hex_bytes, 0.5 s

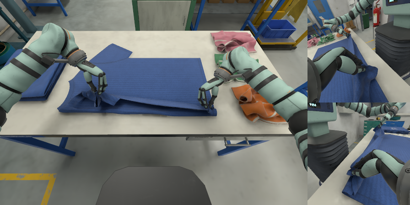R 213 447 251, 0 71 -70, -100 0 0, 0, tips 13 29 105, 18 42 106, 3 42 105. L -208 393 280, 0 85 -53, -100 0 -1, 0, tips 14 -31 105, 18 -43 106, 6 -43 105. Base. Head 0 49. Camera 1302, 0 86 51, 100 0 0

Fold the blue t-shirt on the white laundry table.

9B1807956800800800FFF800800800800800800800800800BCC80896A801874804FFF800800800800800800800800800800800800800800
